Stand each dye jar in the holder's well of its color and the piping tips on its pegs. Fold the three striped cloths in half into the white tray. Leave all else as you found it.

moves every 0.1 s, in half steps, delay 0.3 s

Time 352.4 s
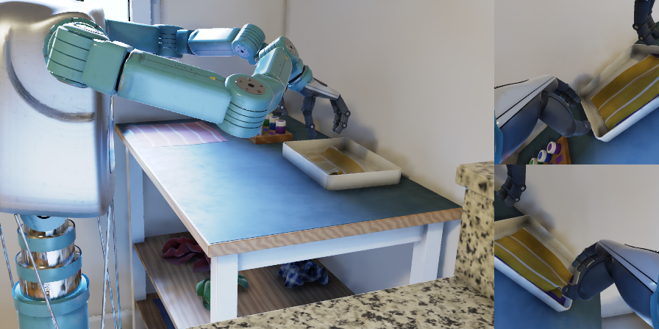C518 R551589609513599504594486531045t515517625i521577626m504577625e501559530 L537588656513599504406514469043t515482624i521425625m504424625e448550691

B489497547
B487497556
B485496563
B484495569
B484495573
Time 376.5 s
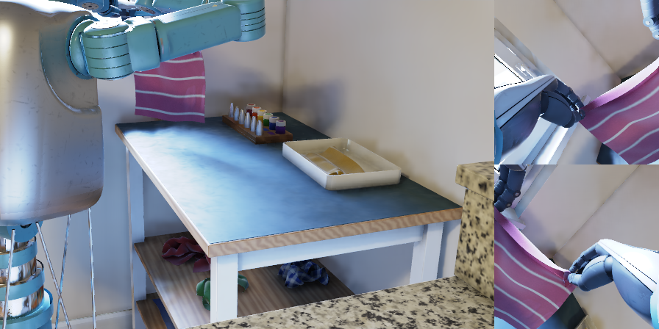C518 R467547671524588540546453575000t516542623i521557624m504558625e501523586 L427547696520588543464547420001t516458622i521444624m505442624e342537678

hold
hold
hold
B501500495
B504501485
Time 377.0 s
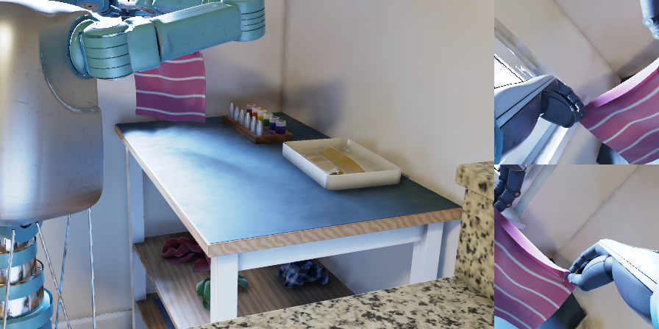C518 R467547671524588540546453575000t516542623i521557624m504558625e501523586 L427547696520588543464547420001t516458622i521444624m505442624e342537678

B507501473
B510502462
B512502452
B514502443
B516502436
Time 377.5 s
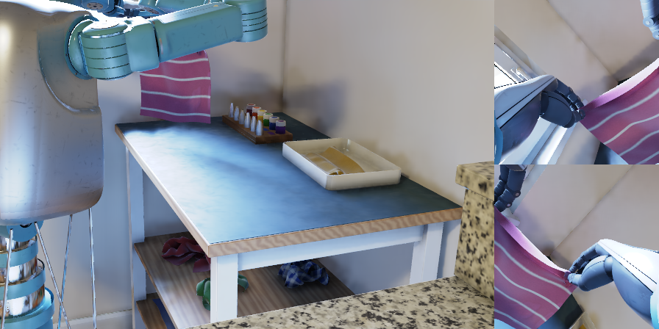C518 R475547667526588539551453572000t516542623i521557624m504558625e504523579 L436547695522588542459547422001t516458622i521444624m505442624e352537683

B517502430
B518502426
B519503424
B520503423
B519503424
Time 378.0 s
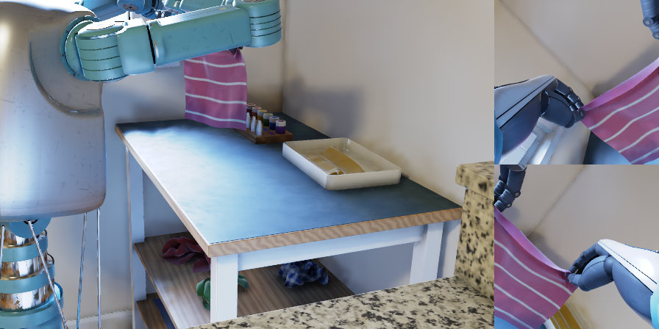C518 R502547649535588531566453558000t516542623i521557624m504558625e509523554 L471547684531588535442547434001t516458622i521444624m505442624e388537693

B518502427
R498500499 B517502432
B515502438
B513502446
B511502456
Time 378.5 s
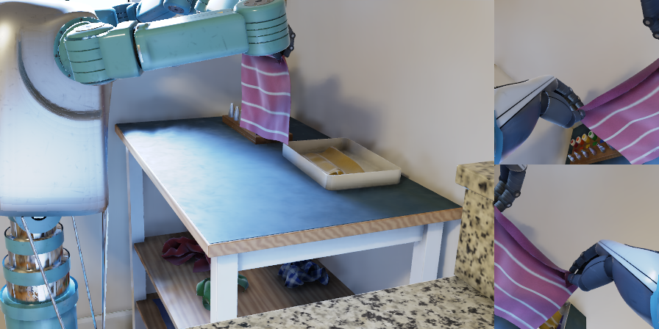C518 R527547618542588520580453537000t516542623i521557624m504558625e508523526 L508547661540588525425547453001t516458622i521444624m505442624e431537693

B509501466
B506501477
B503501488
hold
hold
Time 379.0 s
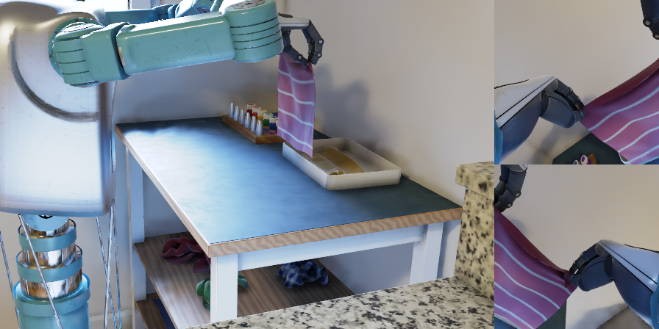C518 R538547597545588513585453523000t516542623i521557624m504558625e504523511 L527547643543588518418547467001t516458622i521444624m505442624e453537688

hold
hold
hold
hold
hold
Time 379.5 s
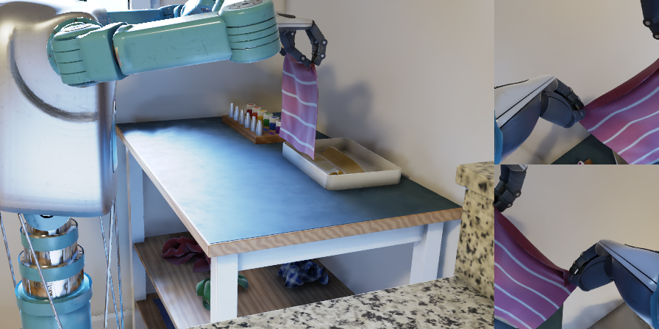C518 R539547595545588512586453522000t516542623i521557624m504558625e504523511 L528547641544588517418547468001t516458622i521444624m505442624e454537688

hold
hold
hold
hold
R502500501
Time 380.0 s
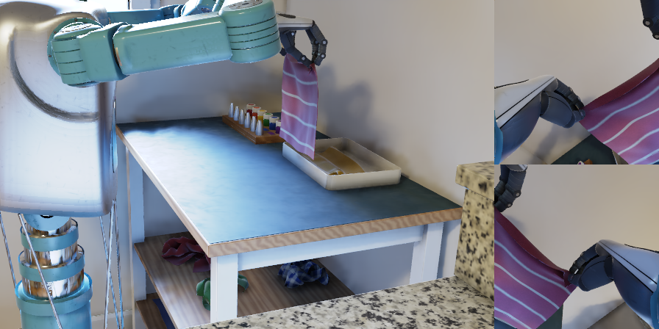C518 R539547595545588512586453522000t516542623i521557624m504558625e504523511 L528547641544588517418547468001t516458622i521444624m505442624e454537688

R503500503 L501500503
R506502506500498500500 L505500506500498500500
R510502509 L506500506
R515502511500496500500 L508500507500498500500
R518502516500496500500 L511498512500496500500
R521502519500494500500 L512498514500496500500
R525502522500494500500 L514500515500496500500
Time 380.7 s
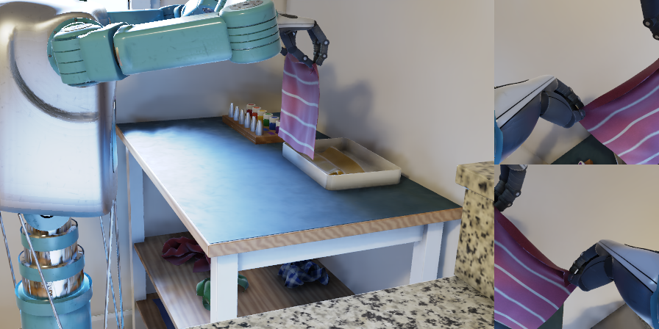C518 R540548597545588512586453523000t516542623i521557624m504558625e504523512 L529547642544588517418547467001t516458622i521444624m505442624e454537688

R527502521501494498500 L517500518500496500500
R525504520501494498500 L521502521500494500500
R526506518 L523502522
R526508516500496500500 L524504518501496498500
R525508514 L522506515501496498500
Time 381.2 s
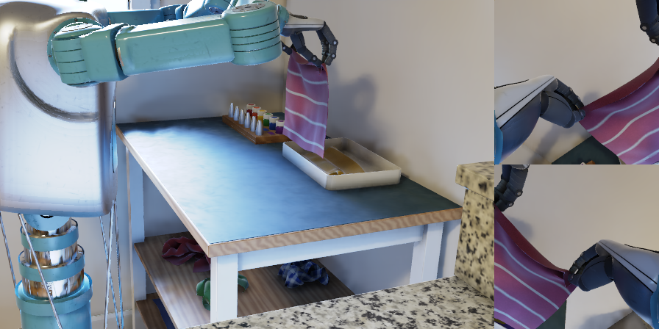C518 R547548602545588514584453527000t516542623i521557624m504558625e505525515 L532547646543588519419547464001t516458622i521444624m505442624e454537688

R524510510e501498511 L521510513
R522510509e501498511 L522512511
R520510508 L520512508
R519512506 L521512506
R517514505 L519512506
